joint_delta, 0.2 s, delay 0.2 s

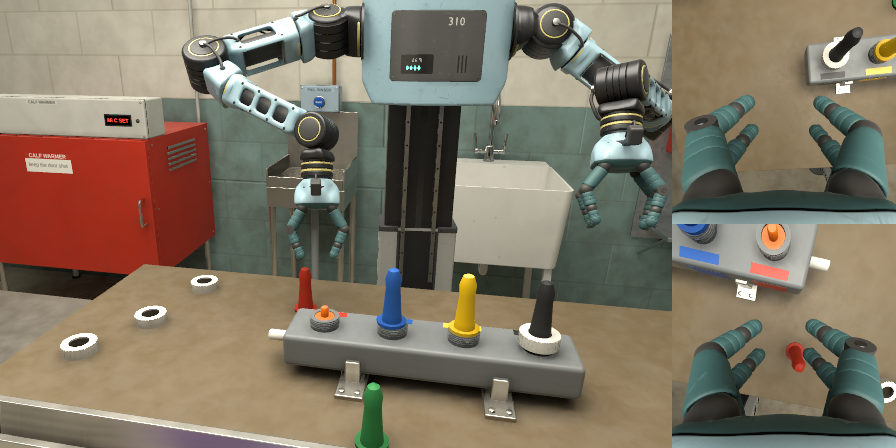R joints 60 67 -96 125 -139 61 -23, 403 -228 150, 33 3 -94, 9 -100 0, 44, tips 19 -30 131, 19 30 131, -19 30 131, -19 -31 131. L joints 17 53 -25 123 -137 85 -63, 481 259 251, 42 -4 -90, -22 -97 -6, 60, tips 19 38 131, 19 -38 131, -19 -38 131, -19 38 131. Torso joints 914. Base. Camera 1263 -133 493, -95 -7 -32, -7 100 0

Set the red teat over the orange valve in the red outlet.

R449563473518441450524500t500500500i500500500m500501500r500499500 L501499499498499500499499t500500500i500500500m500499500r500501500 B500500500
